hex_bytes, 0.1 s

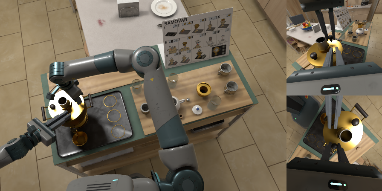R -322 1053 458, 0 100 1, -74 0 67, 24. L -363 1066 386, 56 43 71, 79 0 -62, 11. Base. Camera 1294, 0 91 41, 100 0 0

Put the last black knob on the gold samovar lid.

800800800800800800DB2800800800800800800FFF800800800
